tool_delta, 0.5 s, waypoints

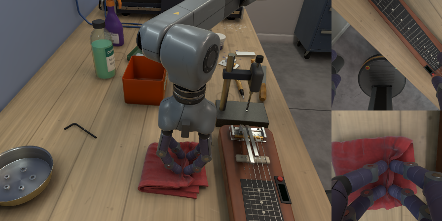R 45 468 412, 0 100 0, 99 0 -13, 2, tips 22 -7 177, 22 14 178, -22 11 177, -22 -11 177. L 265 229 102, 0 100 0, -64 0 77, 151, tips 22 88 176, 22 -88 176, -22 -88 176, -22 88 176. Camera 504, 1 62 79, 100 -1 0

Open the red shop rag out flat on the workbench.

R497475470500499499498t500508497i500489496m500490497r500510497 L500500500
